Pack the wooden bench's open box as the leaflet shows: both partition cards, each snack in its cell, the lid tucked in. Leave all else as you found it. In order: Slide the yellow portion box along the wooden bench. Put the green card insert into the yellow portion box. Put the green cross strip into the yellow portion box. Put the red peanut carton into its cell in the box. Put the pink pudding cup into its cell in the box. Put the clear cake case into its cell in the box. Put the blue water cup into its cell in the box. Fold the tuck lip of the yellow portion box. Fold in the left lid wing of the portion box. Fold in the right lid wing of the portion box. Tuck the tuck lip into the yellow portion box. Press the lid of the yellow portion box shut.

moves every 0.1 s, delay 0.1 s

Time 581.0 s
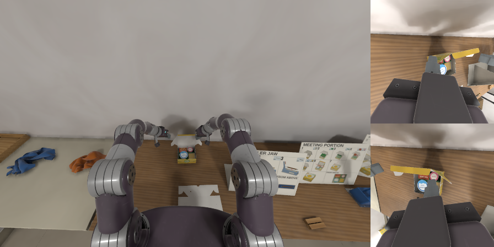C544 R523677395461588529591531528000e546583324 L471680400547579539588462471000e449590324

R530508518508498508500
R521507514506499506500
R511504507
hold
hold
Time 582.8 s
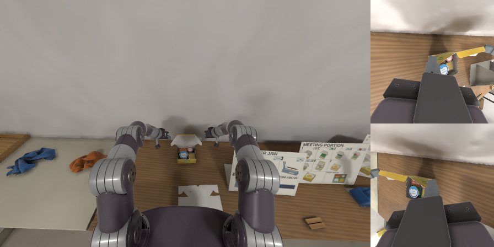C544 R534685401451580536586537534000e557595327 L471685399547580538588462471000e448593324

R481508490 L517508491
R478499488 L521500489
R480497487 L521497488
R483499485500499500500 L518498486
R489502481 L511502482
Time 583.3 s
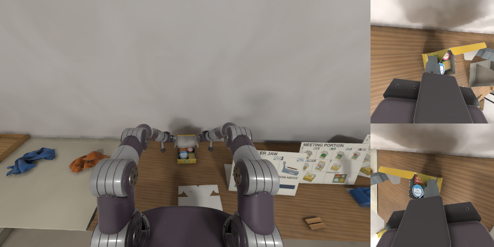C544 R524688396451580536586537534000e552594325 L481688394547580539588463471000e454594322

R495504478 L505505477
R498507476 L502507476
R500508479 L502508479
R500506486 L501506487
hold
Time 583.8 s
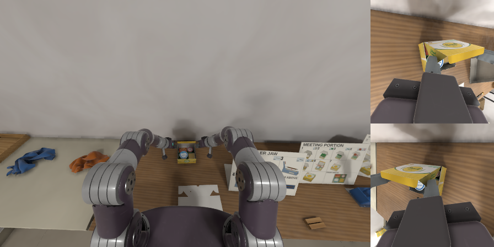C544 R522692386451580536586537535000e550592321 L483692384547579539588462471000e455593317

R500500499
L500499499
hold
hold
hold
R500503493 L501503493
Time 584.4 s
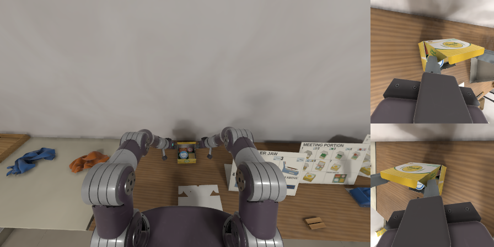C544 R522692385451580536586537535000e550592320 L483692384547579539588462471000e455593316

R500508486499500500500 L502508487499501501500
R501513483495498498500 L501514483495502502500
R501518482491496497500 L500518482491504503500
R501521485490495496500 L500521484489505504500
R502520488490496496500 L498518489490504504500
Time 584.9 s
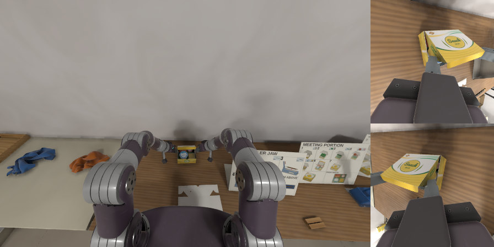C544 R522698379452583529586538535000e550594321 L484698378546583531588463470000e456594318

R507509489495499499500 L493506497493499501500
R511498487501503504500 L488491504496494498500
R506488480505507508500 L490478510496489497500
R498484474506509511500 L496470515495485496500
R489484473507510513500 L503466521495483495500
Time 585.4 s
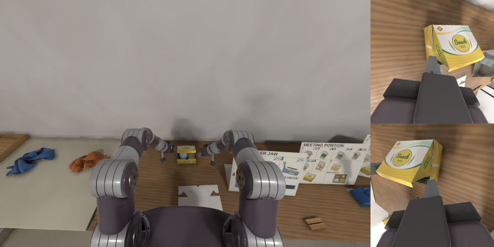C544 R525701371450583525585542531000e553594319 L480699377544587523589459480000e454593321

R480487476507510512500 L510469522496485495500
R466493484505506508500 L526479517497490497500
R455500494502502503500 L539493508
R457503499 L532509497
R467502499 L516520486
